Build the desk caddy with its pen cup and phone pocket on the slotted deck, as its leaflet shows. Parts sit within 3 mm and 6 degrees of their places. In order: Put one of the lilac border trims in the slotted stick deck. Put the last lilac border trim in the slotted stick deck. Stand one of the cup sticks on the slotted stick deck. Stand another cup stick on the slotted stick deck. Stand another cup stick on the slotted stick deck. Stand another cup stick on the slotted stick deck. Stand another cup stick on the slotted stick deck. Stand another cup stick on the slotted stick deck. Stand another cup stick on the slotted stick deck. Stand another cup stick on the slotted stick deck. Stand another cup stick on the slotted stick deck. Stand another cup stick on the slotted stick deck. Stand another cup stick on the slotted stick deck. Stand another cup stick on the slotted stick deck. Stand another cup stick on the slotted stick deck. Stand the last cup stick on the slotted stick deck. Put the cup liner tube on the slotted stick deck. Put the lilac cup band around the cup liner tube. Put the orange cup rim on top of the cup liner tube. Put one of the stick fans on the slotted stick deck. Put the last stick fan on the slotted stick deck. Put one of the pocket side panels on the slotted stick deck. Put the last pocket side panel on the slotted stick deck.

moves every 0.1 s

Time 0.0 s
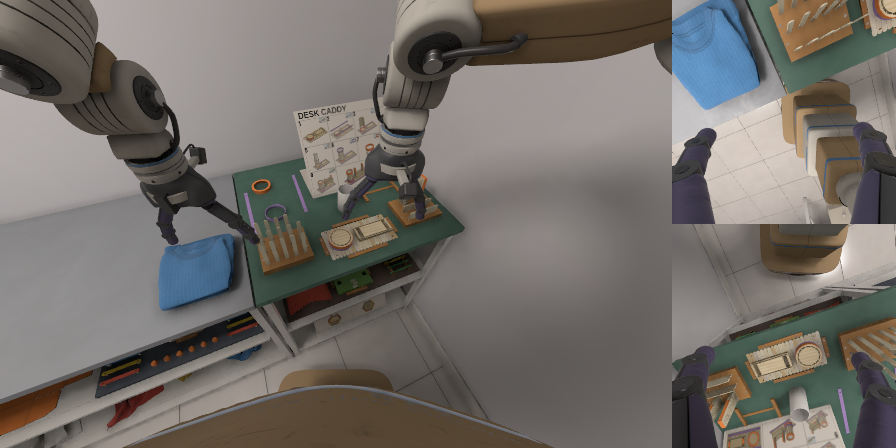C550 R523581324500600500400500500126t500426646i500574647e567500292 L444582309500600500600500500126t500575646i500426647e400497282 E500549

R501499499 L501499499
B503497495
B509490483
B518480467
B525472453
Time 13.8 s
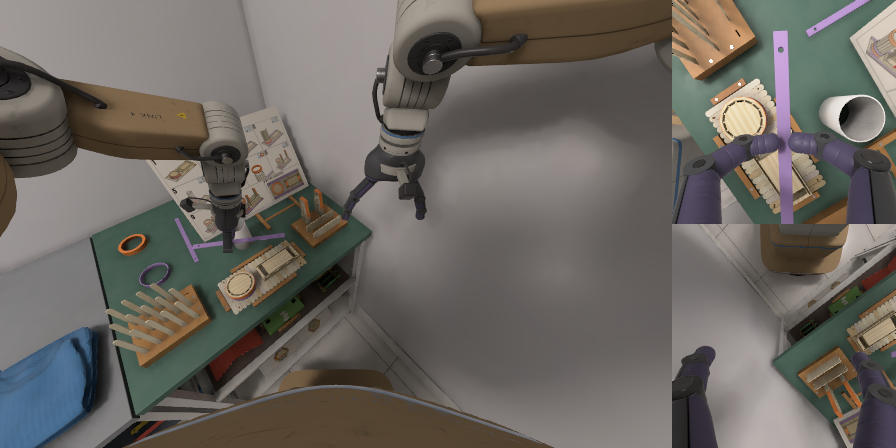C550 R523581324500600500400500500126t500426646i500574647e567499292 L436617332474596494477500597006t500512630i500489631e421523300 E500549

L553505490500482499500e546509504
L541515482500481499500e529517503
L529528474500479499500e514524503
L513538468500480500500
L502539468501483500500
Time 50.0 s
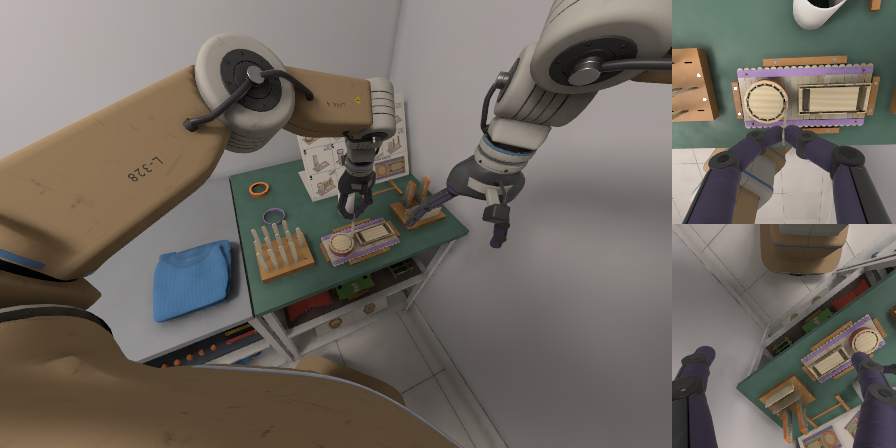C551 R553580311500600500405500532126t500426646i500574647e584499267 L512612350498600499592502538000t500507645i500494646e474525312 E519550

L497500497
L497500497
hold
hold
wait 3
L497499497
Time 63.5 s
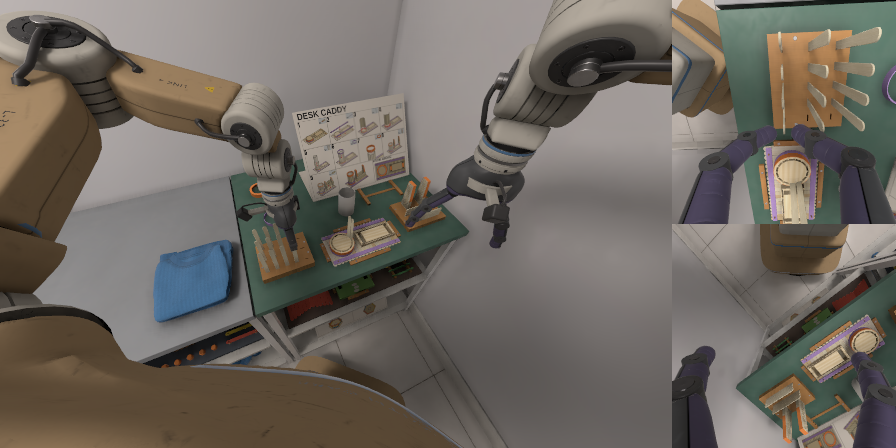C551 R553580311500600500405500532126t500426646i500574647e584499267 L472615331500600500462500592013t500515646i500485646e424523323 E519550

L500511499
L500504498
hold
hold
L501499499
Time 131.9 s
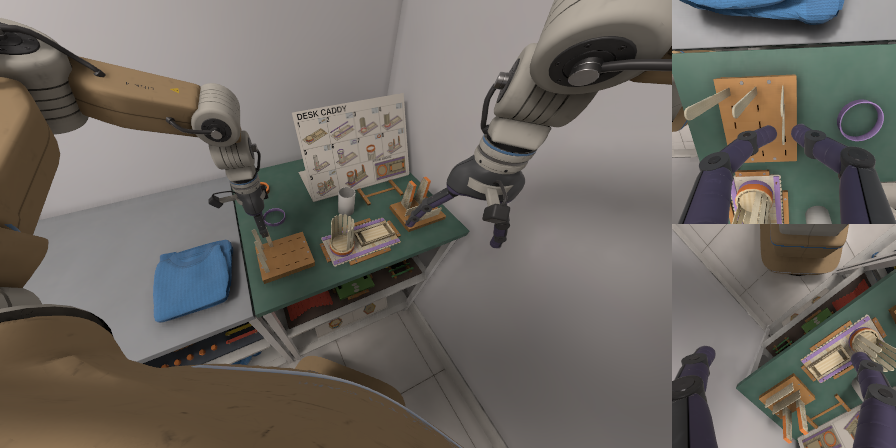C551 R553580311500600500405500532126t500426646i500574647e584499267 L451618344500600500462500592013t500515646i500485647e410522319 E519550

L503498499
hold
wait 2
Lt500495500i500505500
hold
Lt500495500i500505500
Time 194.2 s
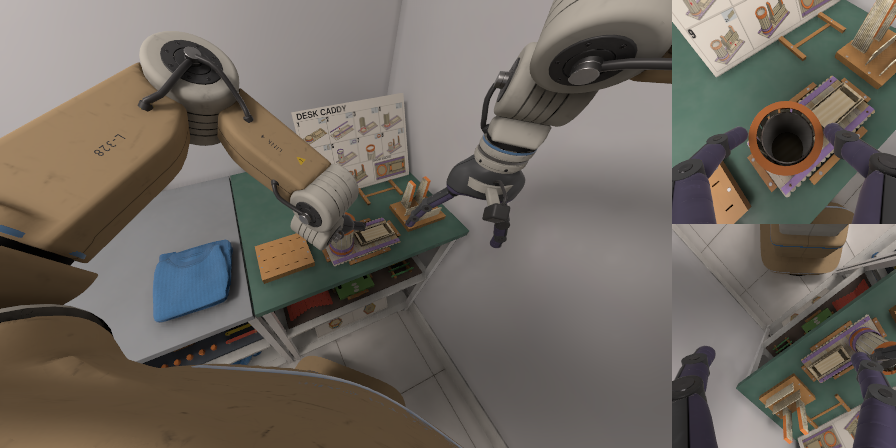C551 R553580311500600500405500532126t500426646i500574647e584499267 L504613346519573565596500473075t500548646i500456647e457526321 E519550

L500473499t500506500i500491500e496478497
L500472499e499470493
L500481499i500498500e501479494
hold
hold
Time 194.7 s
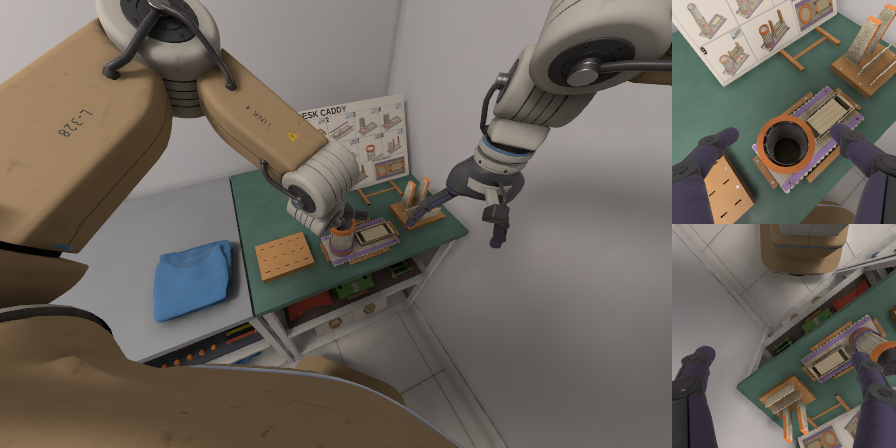C551 R553580311500600500405500532126t500426646i500574647e584499267 L504605346519573565596500473087t500552646i500448647e457517319 E519550

hold
B500500499
B500501493
B501501480
B501502465
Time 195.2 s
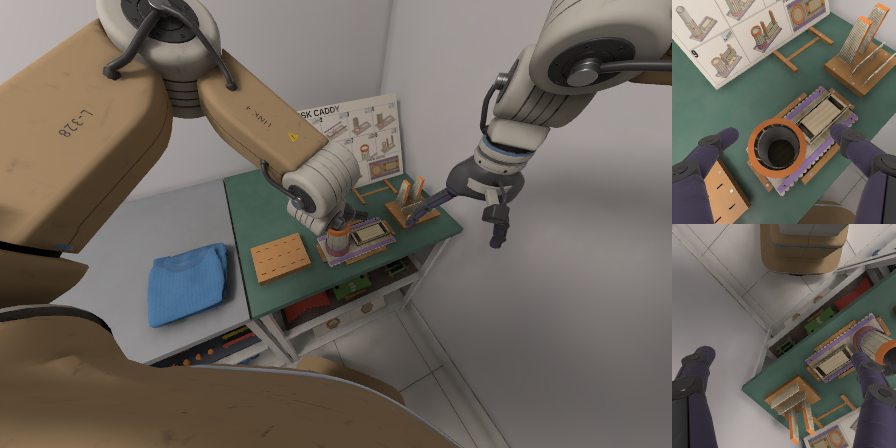C551 R553580311500600500405500532126t500426646i500574647e584499268 L504605346519573565596500473087t500552646i500448647e456517318 E519550

B502502453
B502503442
B502504434
B503504429
B503504425
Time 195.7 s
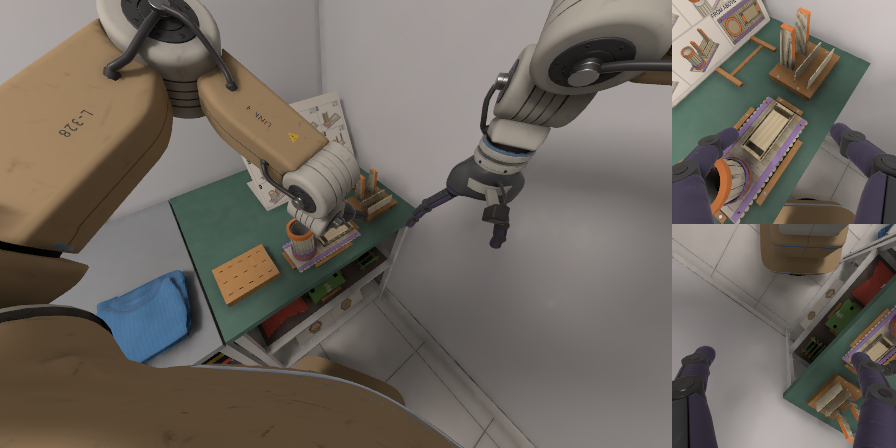C551 R553580311500600500405500532126t500426646i500574647e583499269 L504605346519573565596500473087t500552646i500448647e455517317 E519550

B503504426
B503503430
B502503438
B502503447
B502502458
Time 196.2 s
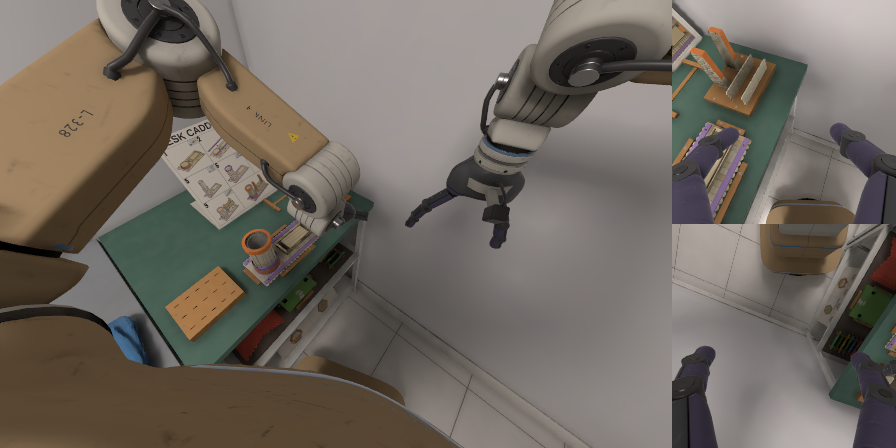C551 R553580311500600500405500532126t500426646i500574647e583499268 L504605346519573565596500473087t500552646i500448647e456517318 E519550

B501501472
B500501486
B500502488
B501505476
B502508460
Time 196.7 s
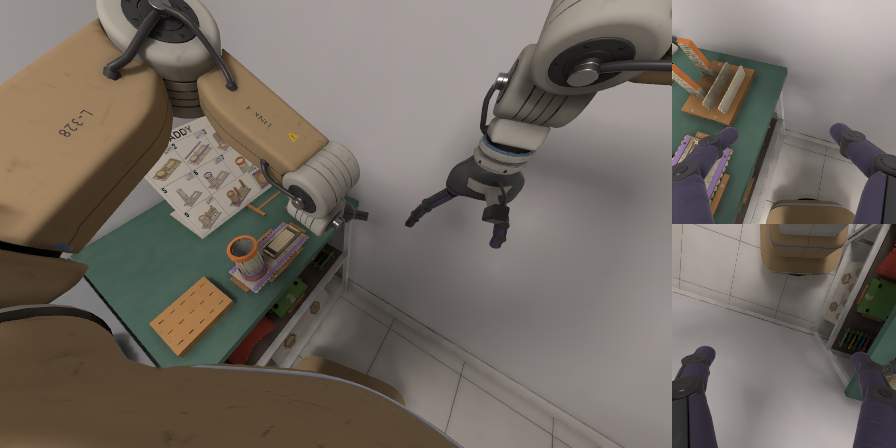C551 R553580311500600500405500532126t500426646i500574647e583499268 L504605346519573566596500473087t500552646i500448647e456517318 E519550

B503510451
B502510452
B502508463
L499498497 B501504482
hold
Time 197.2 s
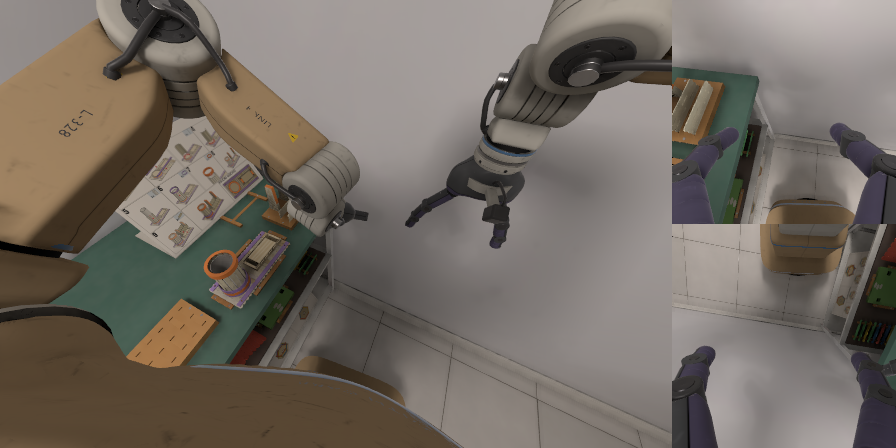C551 R553580311500600500405500532126t500426646i500574647e584499267 L504605346519573565596500473087t500552646i500448647e457517318 E519550

hold
hold
hold
E506500
E528502
E561503
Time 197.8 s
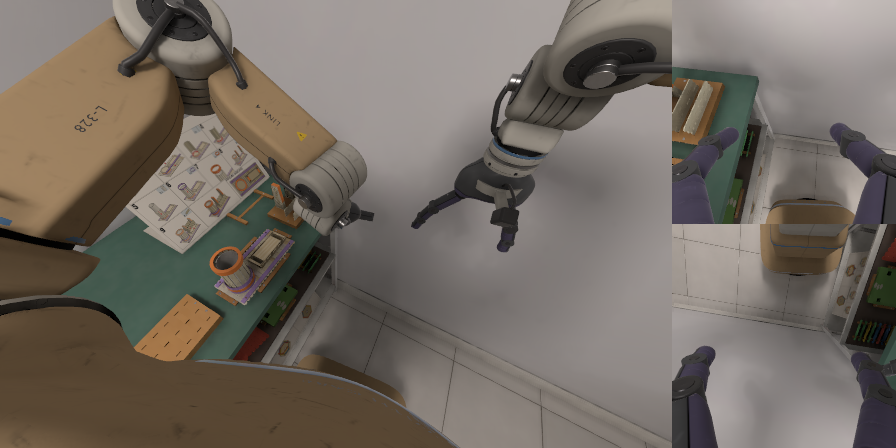C551 R558580308500600500407500538126t500426646i500574647e586499262 L510605346523573564594500467087t500552646i500448647e462516321 E522550

E594505
E615506
E617506
E602505
E569503
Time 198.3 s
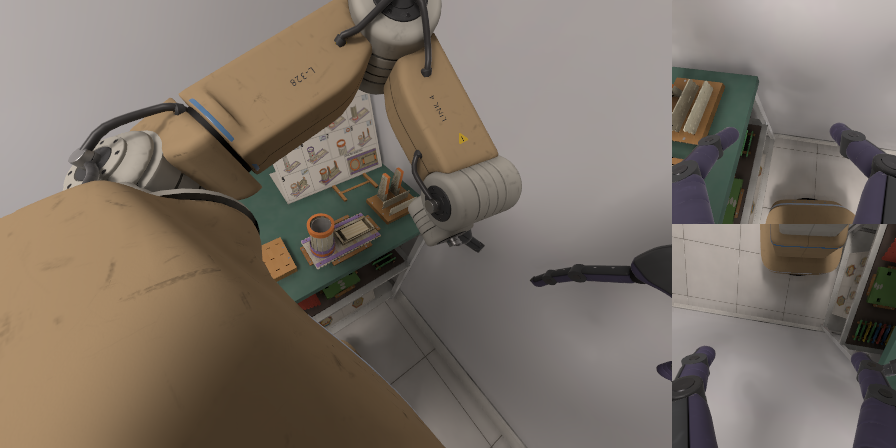C552 R591580266500600500442500581126t500426646i500574647e590499212 L571604323553573542562500422087t500552646i500448647e517516327 E554552

hold
hold
hold
hold
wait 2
L497498504500500501500t500497500i500502500
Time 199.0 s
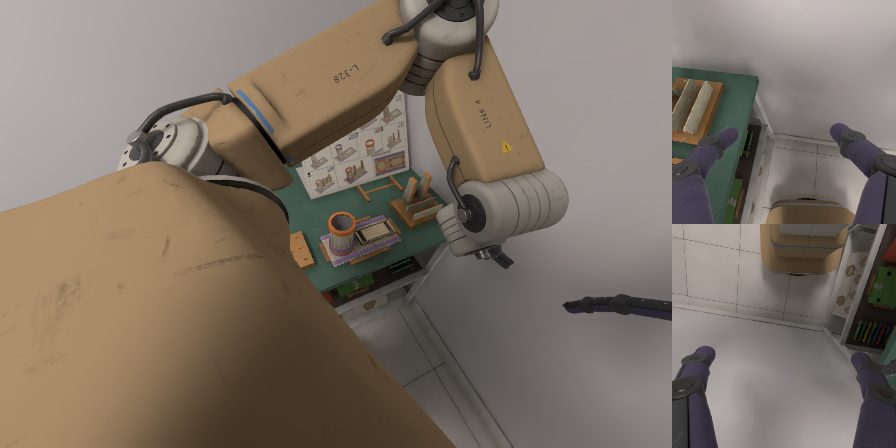C553 R593580258500600500449500586126t500426646i500574647e588499204 L578604316557573538556500417087t500552646i500448647e525516325 E559552

L496498510499501502500t500487500i500512500
L494498518498501503500
L492498524498501504500i500512500
L491498529498502505500t500496500i500512500
L490498533497503506500t500498500i500512500
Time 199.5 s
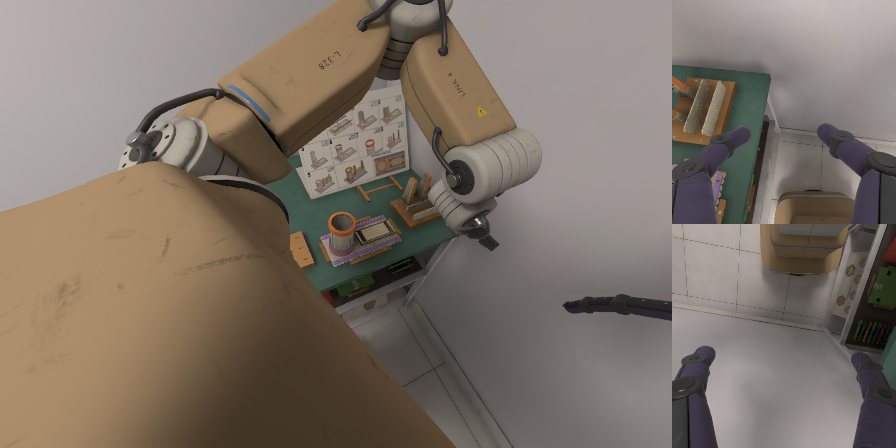C553 R593580258500600500449500586126t500426646i500574647e588499204 L575604327552578534554501416061t500540646i500462647e516515337 E559552

L489498535496503507500t500489500i500510500
L488498537496502507500i500505500
L489498538497502506500t500498500i500503500
L489498537497503506500t500496499i500510498
L489498536497503507500i500503499
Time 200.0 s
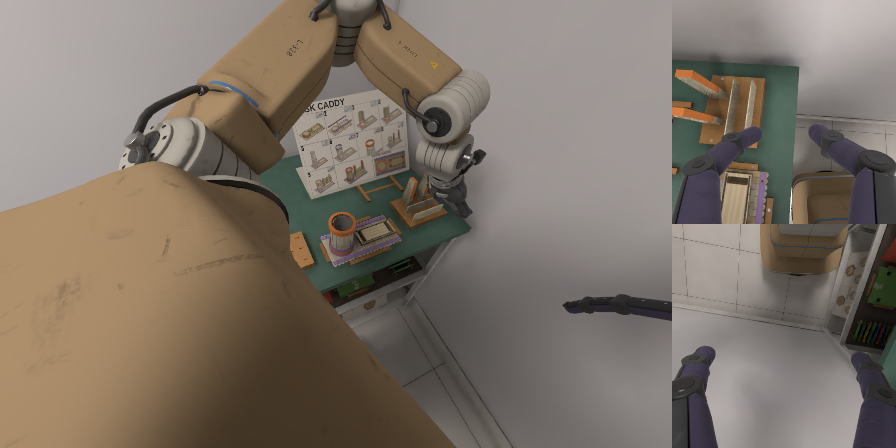C553 R593580258500600500449500586126t500426646i500574647e589499204 L570604347544586527550502413043t500532646i500472647e499516351 E559552

L489498536496503507500t500493499i500507498e479508513
L489498536496502506500t500499501i500496501
L489498537497502506500
L489497537497503506500
L489498537497503507500
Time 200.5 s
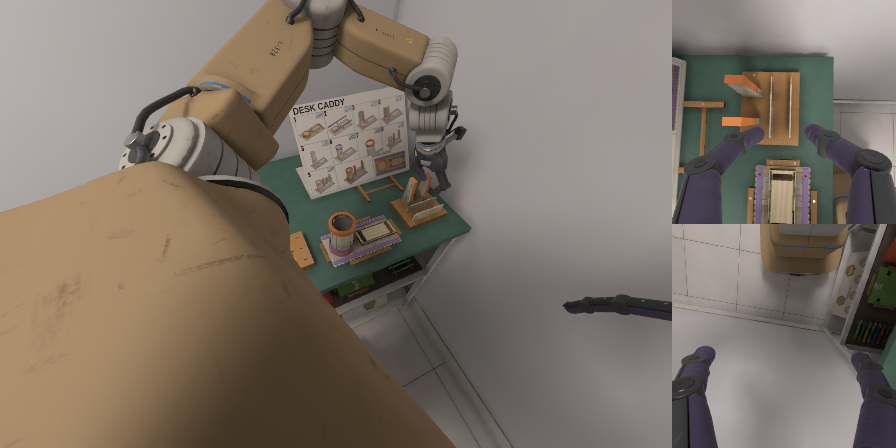C553 R593580258500600500449500586126t500426646i500574647e589499204 L564604367534592519545501411039t500528646i500473646e489518356 E559552

L490503533497503507500
L492508530496503507500
L494513521497503506500
L496517512498502504500
L498519505499501503500
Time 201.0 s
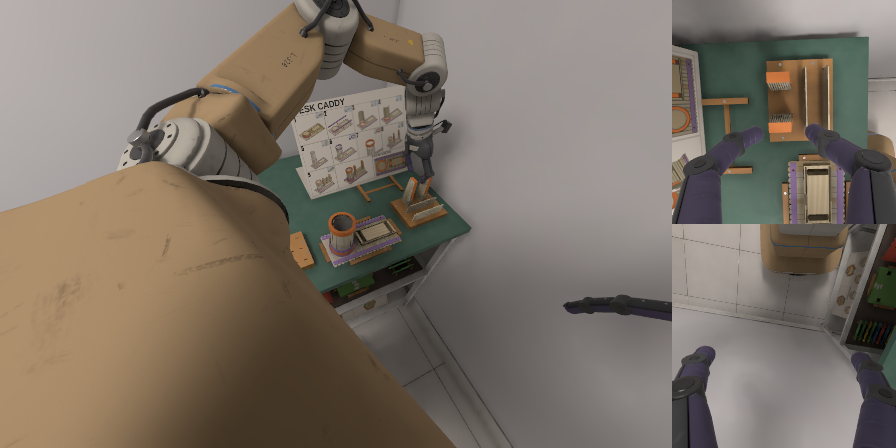C553 R593580258500600500449500586126t500426646i500574647e589499204 L560610381524596510540500408040t500529646i500472647e494522355 E559552

L499518500
L499513498
L499507498500500500500
L499502499
hold
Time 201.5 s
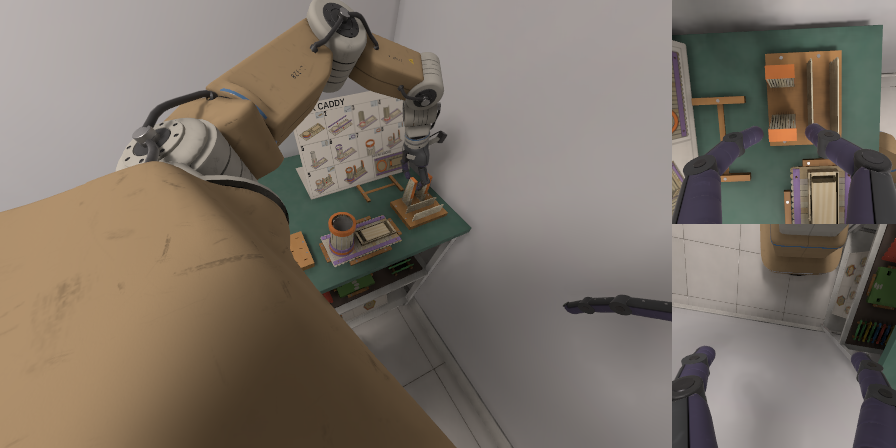C553 R593580258500600500449500586126t500426646i500574647e589499204 L560617382523597510539500408040t500529646i500472647e497527355 E559552

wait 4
L500498497
hold
hold
hold
Lt500489500i500511500
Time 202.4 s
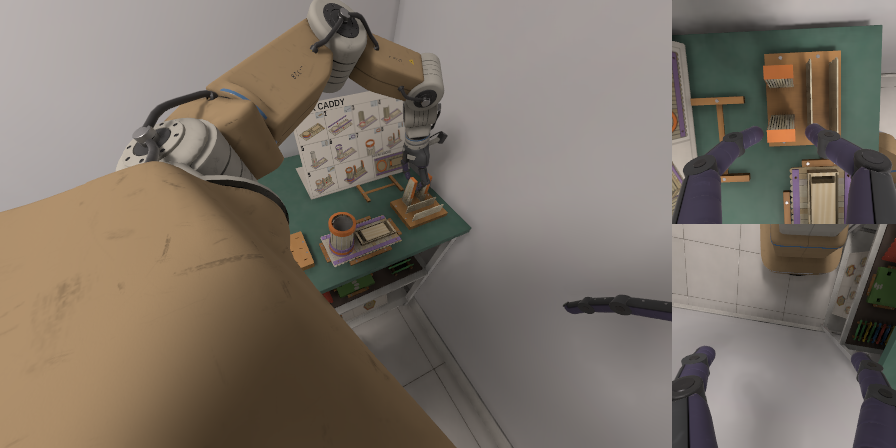C553 R593580258500600500449500586126t500426646i500574647e589499204 L560617381523597510539500408040t500529646i500472647e497527355 E559552

Lt500496499i500505499
Lt500496500i500504500
Lt500495500i500505500
Lt500495500i500504500
Lt500495500i500505500
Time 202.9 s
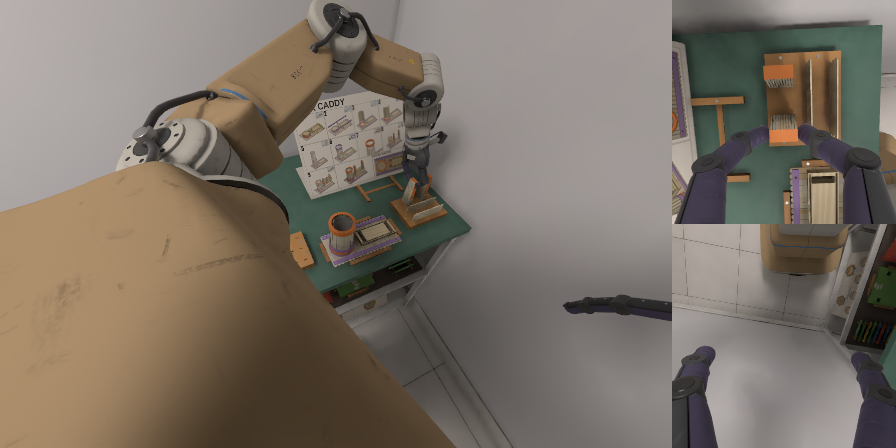C553 R593580258500600500449500586126t500426646i500574647e589499204 L560617381523597510539500408024t500520646i500480647e497527355 E559552

Lt500497498i500505498
Lt500493497i500511496
Lt500489496i500517494
Li500516494
L499495498t500489496
L499489498
L493485493
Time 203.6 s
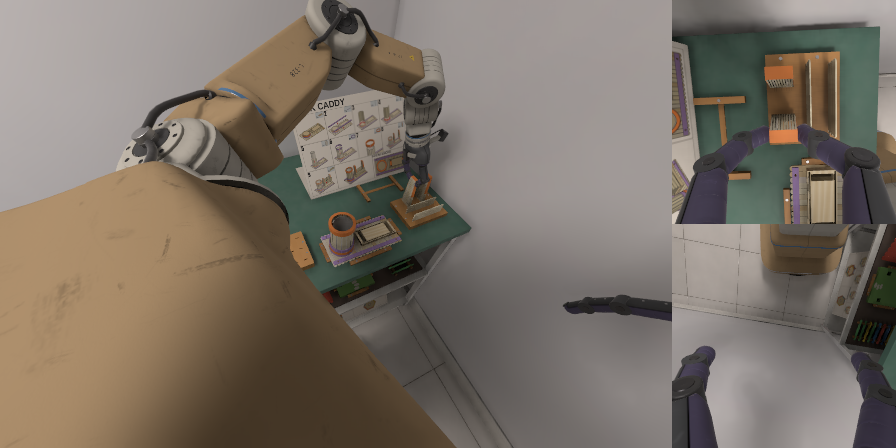C553 R593580258500600500449500586126t500426646i500574647e589499204 L560615381523597510540500408021t500518646i500481646e496526355 E559552

L482484483
L471488474
L464494467
L459498463e463503510
L459499463
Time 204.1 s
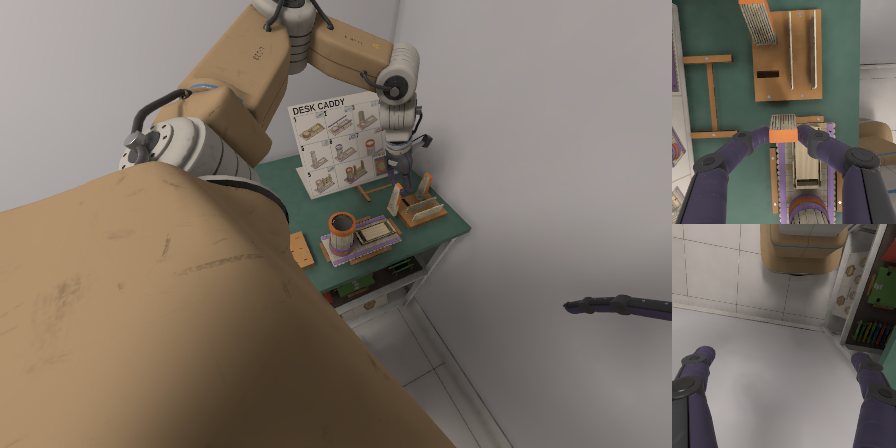C553 R593579258500600500449500586126t500426646i500574647e589498204 L543611366523597510540500408021t500518646i500481646e479522360 E559552

L459499463
L459500462
L459500463e472511503
L461500466e475511502
L470501474e485506500
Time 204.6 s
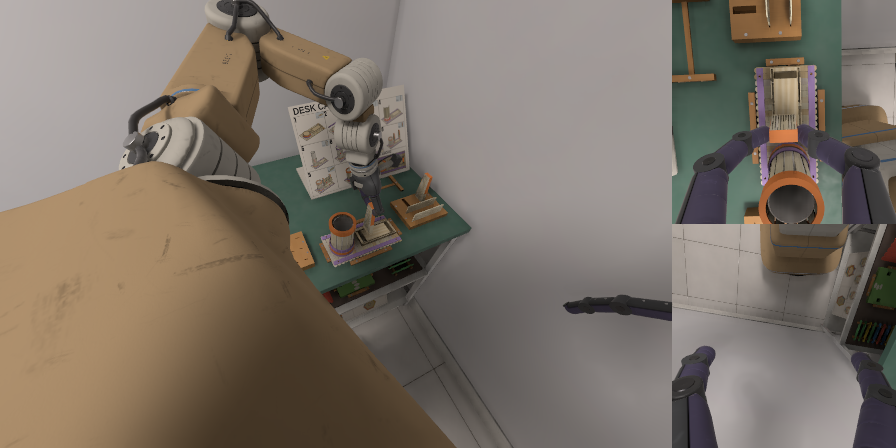C553 R594580258500600500449500586126t500426646i500574647e589499204 L522612348524597510539500408021t500518646i500481646e462526362 E559552

L485504485
L495504494
hold
L499499498
hold
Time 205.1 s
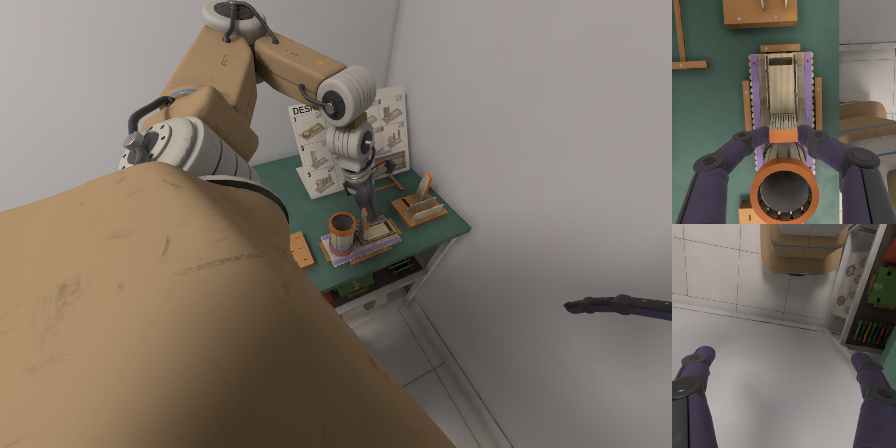C553 R594580258500600500449500586126t500426646i500574647e589499204 L520613346523597510539500408021t500518646i500481646e460527362 E559552

hold
L500500499
L500501500
L499502499
L499503498
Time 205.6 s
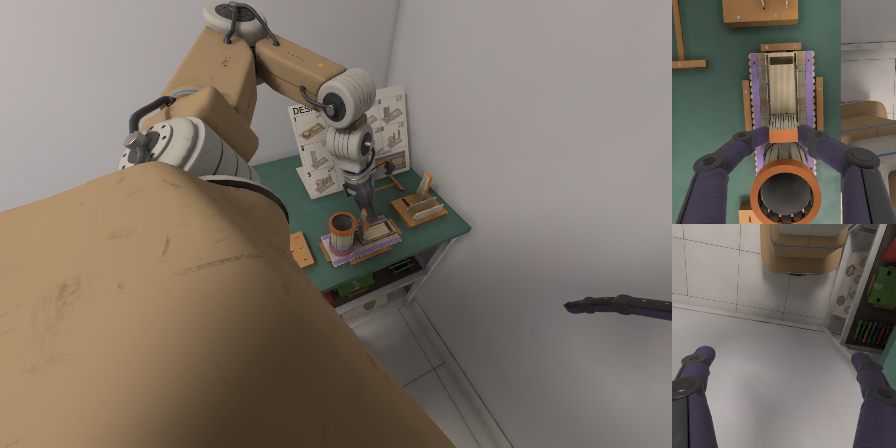C553 R594579258500600500449500586126t500426646i500574647e589499204 L520615346523597510539500408021t500518646i500481646e460527362 E559552

L499506498
L499507499
L499504499
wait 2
Lt500492498i500512496
L500498499t500497499i500504499
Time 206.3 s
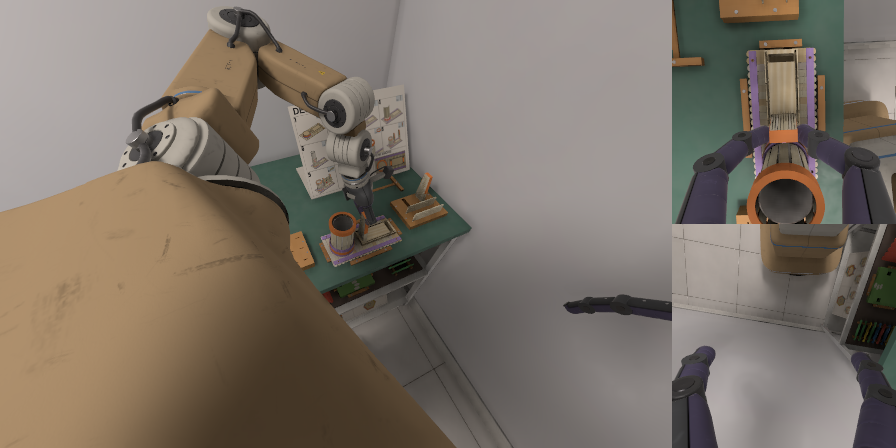C553 R594579258500600500449500586126t500426646i500574647e589499204 L520617346523597510539500408021t500519646i500481646e460529362 E559552

L500497499t500501500i500499500
L500496498t500503500i500497500
L500492498t500505500i500495500
L501487500t500509500i500491500
L509483506t500507500i500493500
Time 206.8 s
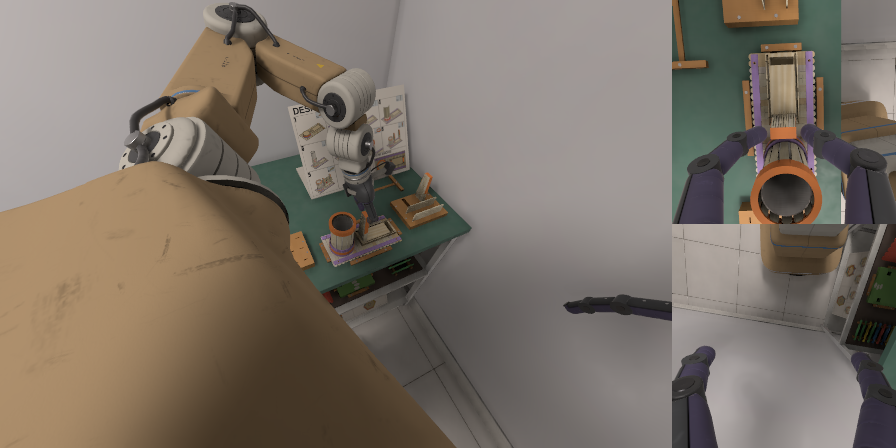C553 R594579258500600500449500586126t500426646i500574647e589499204 L520614347523597510539500408035t500526646i500474647e460528362 E559552

L520482513i500496500
L530488522
L537495528
L540499530e532495498
L541499530e535495496
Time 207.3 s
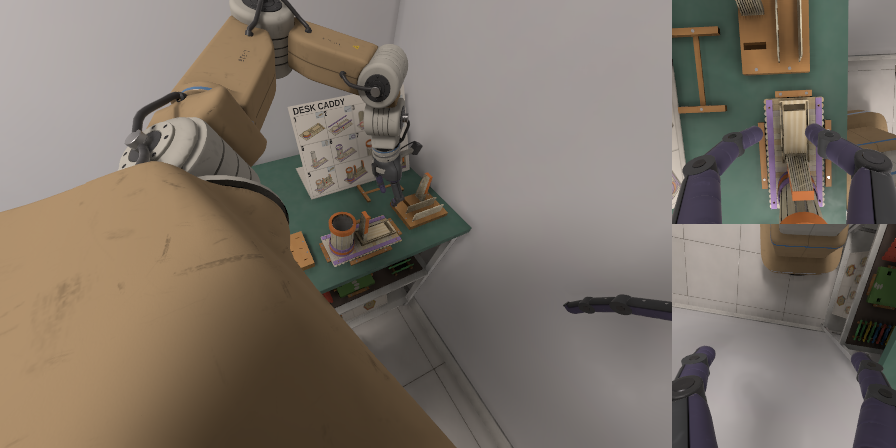C553 R594580258500600500449500586126t500426646i500574647e589499204 L539610361522597509539499408040t500529646i500472647e471524361 E559552

L541499530e537497494
L540499530
L541499531
L540499530
L540500530
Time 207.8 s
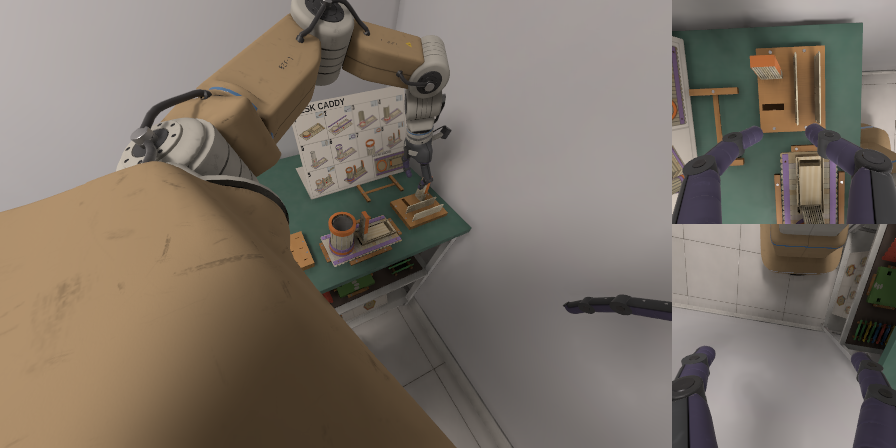C553 R593580258500600500449500586126t500426646i500574647e589499204 L561610378522597509539499408040t500529646i500472647e493524356 E559552

L539501530
L532507524e553522468
L522513515e541528470
L511512507
L503509502
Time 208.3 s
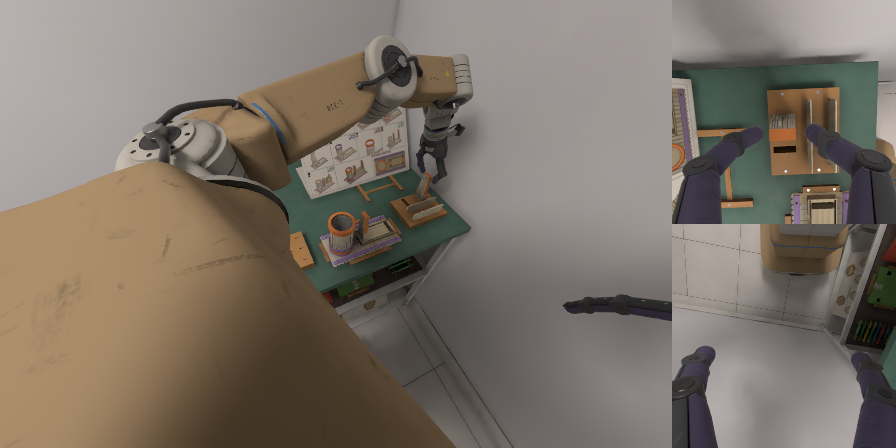C553 R593580258500600500449500586126t500426646i500574647e588498204 L573616387522597509539499408040t500529646i500472647e515535343 E559552

L499505499
hold
hold
hold
L497498497
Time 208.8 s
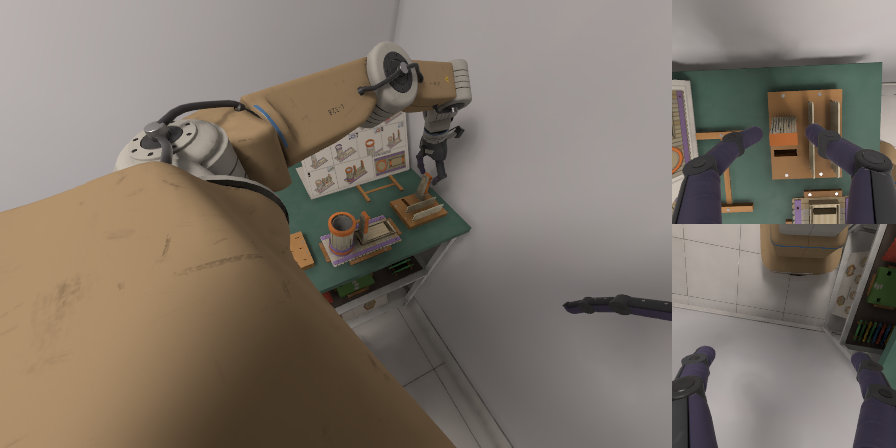C553 R593580258500600500449500586126t500426646i500574647e588499204 L574617388523597510539500408040t500529646i500472647e515536342 E559552

hold
L497498497
L496498497
hold
L497498496
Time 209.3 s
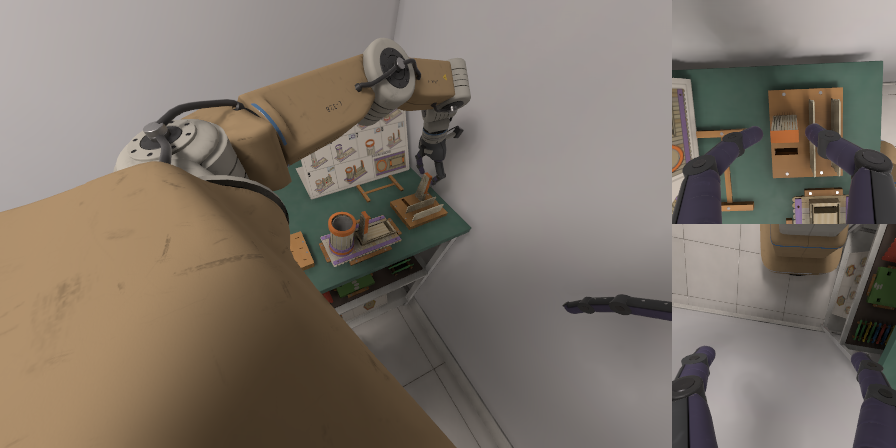C553 R593580258500600500449500586126t500426646i500574647e588499204 L573617388523597510539500408040t500529646i500472647e514536343 E559552

hold
hold
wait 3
L496498497
hold
hold
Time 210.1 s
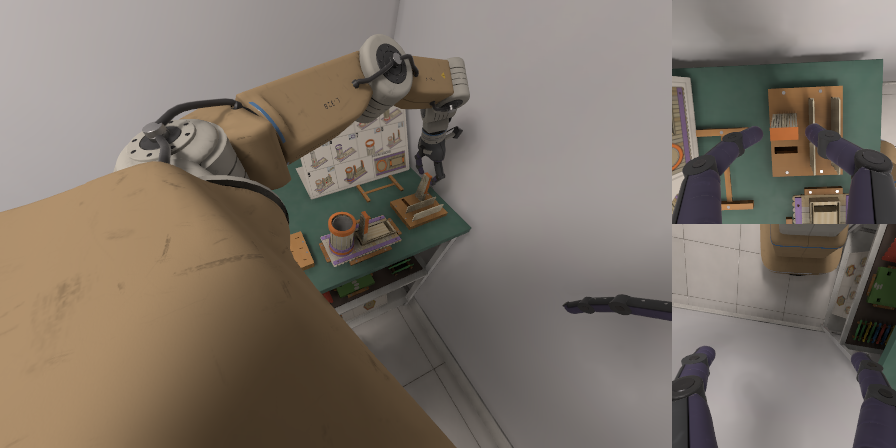C553 R593580258500600500449500586126t500426646i500574647e588499204 L572617387523597510539500408040t500529646i500472647e513535344 E559552

hold
Lt500494500i500506500
Lt500499500i500502500
Lt500495499i500508498
Lt500495500i500505500
Lt500495500
